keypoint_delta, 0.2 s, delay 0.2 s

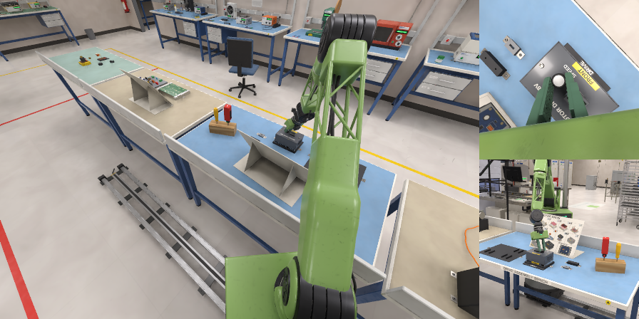R 319 759 958, -17 89 42, 93 0 37, 23. Base. Camera 852, 0 74 68, 100 0 0

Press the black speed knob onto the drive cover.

R500507500521500508479500492 B500500500
